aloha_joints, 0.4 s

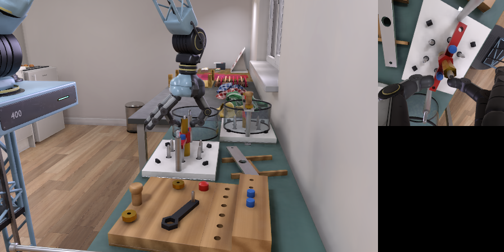R joints 5 39 41 119 -40 41 -140, 543 255 113, -5 -3 -100, -92 -38 6, 27, tips 0 -27 157, 30 122 159, 0 23 159, -30 122 159. Torso joints 527. Camera 731 -689 406, -18 94 -29, 98 18 -1
[0.096, 0.682, 0.722, 2.076, -0.692, 0.710, -2.441, 0.18, 0.000, -0.027, 0.157, 0.030, 0.122, 0.159, 0.000, 0.023, 0.159, -0.030, 0.122, 0.159, 0.527]

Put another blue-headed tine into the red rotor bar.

[0.233, 0.578, 0.808, 2.047, -0.552, 0.816, -2.508, 0.19, 0.000, -0.028, 0.158, 0.030, 0.125, 0.157, 0.000, 0.025, 0.160, -0.030, 0.124, 0.157, 0.527]
